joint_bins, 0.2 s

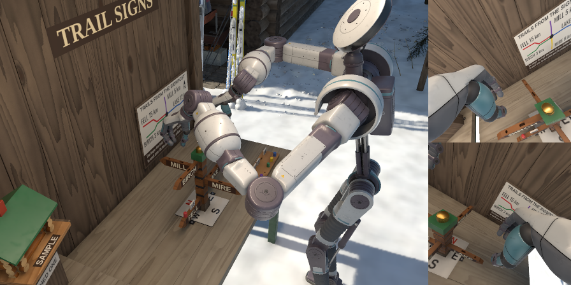R joints 98 21 -89 116 51 -94 96, 586 122 392, 0 3 -100, 100 -2 0, 52, tips 21 22 154, 30 94 155, 6 94 154. L joints 52 66 -25 116 59 -84 34, 641 405 446, 1 1 -100, -100 -1 -1, 26, tips 21 -34 154, 30 -81 154, 6 -81 154. Torso joints 552. Base. Camera -112 1559 1347, 38 -74 -56, -90 -43 -3

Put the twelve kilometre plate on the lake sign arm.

126 149 127 142 125 133 123 111 128 128 128 128 128 128 128 128 128 132 115 119 139 115 117 143 56 128 128 128 128 128 128 128 128 128 128 128 128 128
